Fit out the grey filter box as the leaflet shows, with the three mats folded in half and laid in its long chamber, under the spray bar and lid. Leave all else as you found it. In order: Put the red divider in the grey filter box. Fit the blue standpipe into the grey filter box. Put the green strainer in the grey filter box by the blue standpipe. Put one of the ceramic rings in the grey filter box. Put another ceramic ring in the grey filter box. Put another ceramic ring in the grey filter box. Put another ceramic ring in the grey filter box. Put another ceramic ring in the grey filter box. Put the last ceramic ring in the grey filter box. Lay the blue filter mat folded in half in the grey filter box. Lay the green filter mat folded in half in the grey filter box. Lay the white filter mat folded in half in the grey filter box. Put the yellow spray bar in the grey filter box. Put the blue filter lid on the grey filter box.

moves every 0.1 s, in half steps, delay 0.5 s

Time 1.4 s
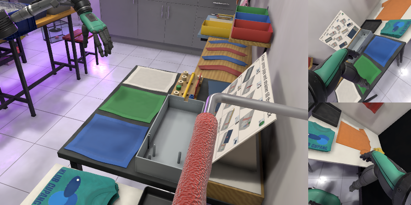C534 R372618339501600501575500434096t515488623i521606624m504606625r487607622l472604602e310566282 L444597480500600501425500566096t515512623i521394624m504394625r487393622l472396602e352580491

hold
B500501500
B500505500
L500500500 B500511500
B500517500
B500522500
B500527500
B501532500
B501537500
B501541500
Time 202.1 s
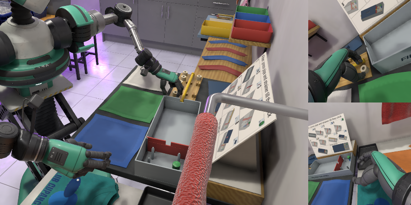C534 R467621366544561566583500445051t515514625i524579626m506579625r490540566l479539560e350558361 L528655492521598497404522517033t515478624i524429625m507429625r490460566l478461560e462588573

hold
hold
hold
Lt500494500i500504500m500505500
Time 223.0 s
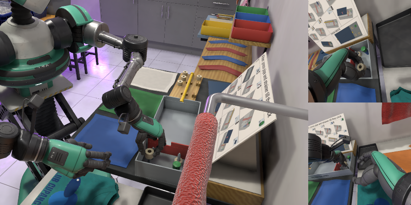C534 R467621366544561566583500445051t515514625i524579626m506579625r490540566l479539560e350558361 L503644389495600499401495489020t515471624i524437626m506436625r490457556l478458551e486592472

hold
L500498502
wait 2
L498504500
L500508500
L500512500502500500500
L500512500
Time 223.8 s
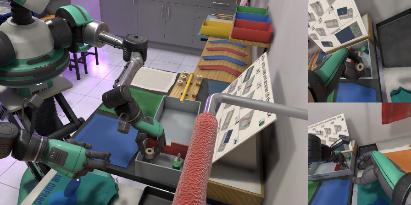C534 R467621366544561566583500445051t515514625i524579626m506579625r490540566l479539560e350558361 L503644389495600499401495489020t514471624i524437626m506436626r490457556l478458551e486592473

L498512500
L500512500
L500510500
L500510500
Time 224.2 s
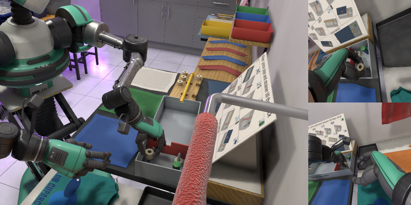C534 R467621366544561566583500445051t515514625i524579626m506579625r490540566l479539560e350558361 L503645389495600499401495489020t514471624i524437626m506436626r490457556l478458551e486593472

L500510500
hold
hold
hold
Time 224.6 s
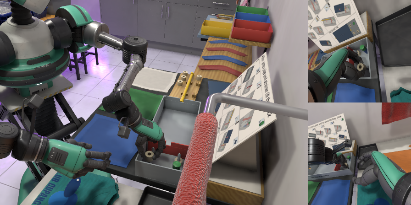C534 R467621366544561566583500445051t515514625i524579626m506579625r490540566l479539560e350558361 L503648389495600500401495489020t514471624i524437626m506436626r490457556l478458551e485594472

Lt501490497i499506498m500505498
L502498500t500498500i500501500m500501500
Lt500501500i500499500m500499500
Lt500501500i500498500m500498500
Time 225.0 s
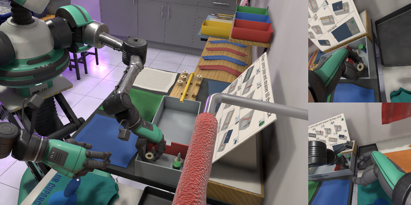C534 R467621366544561566583500445051t515514625i524579626m506579625r490540566l479539560e350558361 L503649389495600499401495489020t514471624i524437626m506436626r490457556l478458551e485595472

L500496502t500501500i500498500m500498500
L500490502t500502500i500497500m500497500
L500478500
L500470500i500498500r500501502l500501501
L498476500t501500500r500501504l501502505
Ll500501504
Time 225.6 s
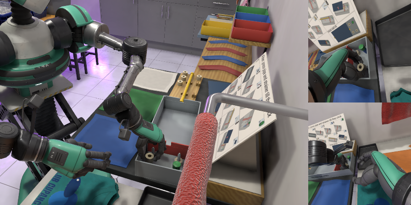C534 R467621366544561566583500445051t515514625i524579626m506579625r490540566l479539560e350558361 L503649389495600499401495489024t514473624i524435626m506434626r490457556l478458551e485595472

Lr500501506l501501503
Ll501502503
L500496502t500502500i500498500m500498500r500501504l501501503
L502480504t500503500i500497500m500497500r500500502l501501502e504484504
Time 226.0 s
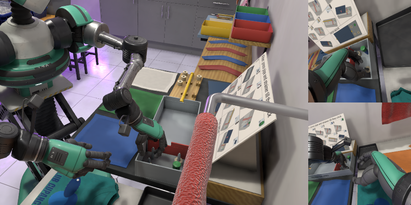C534 R467621366544561566583500445051t515514625i524579626m506579625r490540566l479539560e350558361 L503645389495600499401495489028t514475624i524432626m506432626r490458557l478459551e485593472

L503464508r500500502l500500502
L507456527
L511458549l500499501
L521472576500502500500
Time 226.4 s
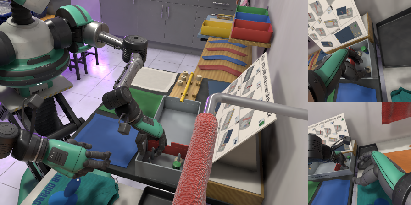C534 R467621366544561566583500445051t515514625i524579626m506579625r490540566l479539560e350558361 L503644389495600499401495489028t515475624i524431626m506431626r490459564l479461557e485593472

L525488591
L528500601500502500500e532498600
L526500601500502500500e526494605
L526500601502504500500
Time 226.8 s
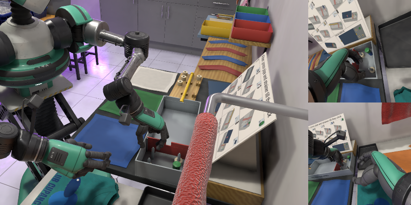C534 R466621366544561566583500445051t515514625i524579626m506579625r490540566l479539560e350558361 L504638393495600499401495489034t515478624i524429626m506429626r490459566l478462559e487589474

L526500601
L528500601
L528500601500502500500
L526500601500504500500
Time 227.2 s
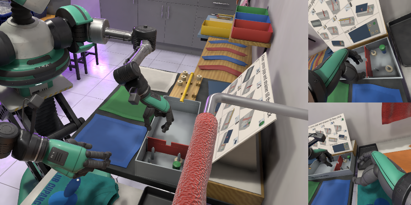C534 R467621366544561566583500445051t515514625i524579626m506579625r490540566l479539560e350558361 L509635411496600499401496490034t515478624i524429626m506429626r490459566l478461559e494589492

L526500601e478492602
L526500601502502500500
L526498599502502500500
L526502601
